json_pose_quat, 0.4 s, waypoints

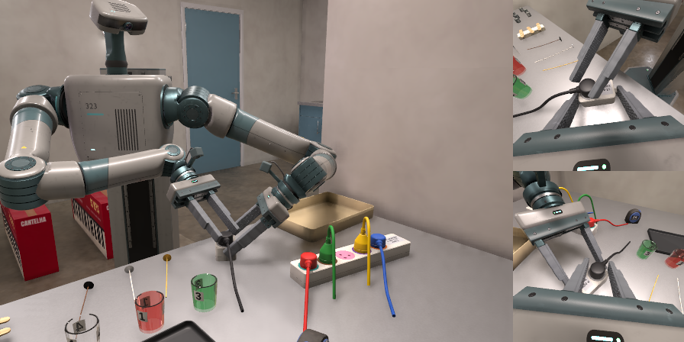R 420 358 65, 58 60 -55, 72 -69 0, 45. L 400 365 27, 7 -75 -66, -100 -9 0, 86. Camera 1252 424 438, -97 1 -26, 1 100 0
{"right": {"position": [0.420, 0.358, 0.065], "rotation": [0.186, -0.809, -0.347, -0.437], "gripper": 0.045}, "left": {"position": [0.400, 0.365, 0.027], "rotation": [0.276, 0.672, -0.616, 0.304], "gripper": 0.086}}

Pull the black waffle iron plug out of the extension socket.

{"right": {"position": [0.420, 0.358, 0.053], "rotation": [0.186, -0.809, -0.347, -0.436]}, "left": {"position": [0.400, 0.364, 0.021], "rotation": [0.272, 0.674, -0.615, 0.305], "gripper": 0.076}}
